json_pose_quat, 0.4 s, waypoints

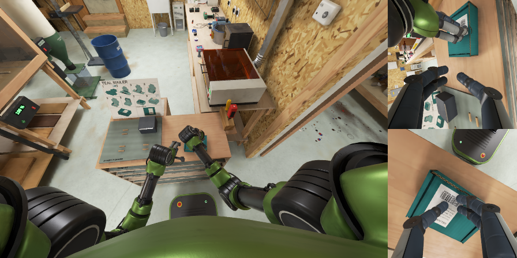R 472 -64 946, 1 0 -100, -52 85 -1, 15, tips 0 -16 145, 12 15 146, -12 16 147. L 423 67 1042, 71 -30 -64, -59 25 -77, 16, tips 0 17 145, 12 -16 146, -12 -16 146. Base. Camera 98 -6 1761, 53 -5 -85, -9 -100 0
{"right": {"position": [0.472, -0.064, 0.946], "rotation": [0.003, -0.272, 0.962, -0.003], "gripper": 0.015, "thumb": [0.000, -0.016, 0.145], "index": [0.012, 0.015, 0.146], "middle": [-0.012, 0.016, 0.147]}, "left": {"position": [0.423, 0.067, 1.042], "rotation": [0.233, -0.503, 0.755, -0.352], "gripper": 0.016, "thumb": [0.000, 0.017, 0.145], "index": [0.012, -0.016, 0.146], "middle": [-0.012, -0.016, 0.146]}, "base": [0.000, 0.000, 0.000]}

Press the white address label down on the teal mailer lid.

{"right": {"position": [0.515, -0.068, 0.942], "rotation": [0.001, -0.280, 0.960, -0.001], "gripper": 0.016, "thumb": [0.000, -0.017, 0.145], "index": [0.012, 0.015, 0.147]}, "left": {"position": [0.424, 0.067, 1.042], "gripper": 0.015}}
